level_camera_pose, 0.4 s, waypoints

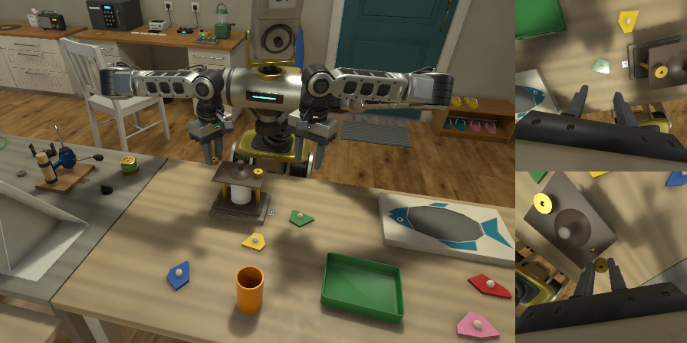R -114 493 752, 0 100 0, -67 0 -75, 24. L 135 459 694, 0 100 0, -79 1 61, 46. Base. Camera 659, 1 58 81, 100 -1 0
R472623438500600500433500425024 L534615424500600500421501561046 B500500500

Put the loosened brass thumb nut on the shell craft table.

R452638443500600500403500477000 L507616430500600499454500589043
